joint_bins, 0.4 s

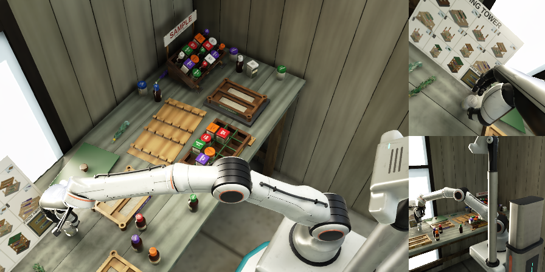R joints -32 50 56 -37 50 26, 783 412 84, 0 0 -100, 99 10 0, 46, tips 21 33 176, 34 100 178, 9 100 178, -14 57 94, -31 56 84. Torso joints 447. Base. Camera 60 653 1288, 35 -52 -78, -83 -55 -1

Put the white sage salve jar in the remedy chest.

128 131 133 127 120 135 86 128 128 128 128 128 128 128 128 128 128 128 128 128 128 128 128 128 128 128
